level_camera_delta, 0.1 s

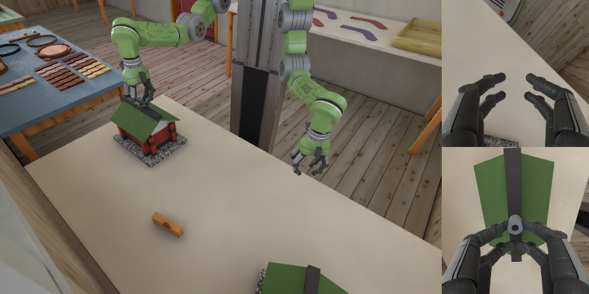R -299 539 803, 0 100 -1, 65 1 76, 16, tips 18 -16 146, 18 16 146, -18 7 142, -18 -6 142. L 294 645 558, 0 100 0, 100 0 -3, 33, tips 19 25 146, 18 -24 147, -18 -25 147, -18 25 146. Base. Camera 756, 0 70 72, 100 0 0

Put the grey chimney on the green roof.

R499500500500500500487t500499500i500501500m500501500r500499500 L500500500500500500499t500500500i500500500m500500500r500499500 B500500500
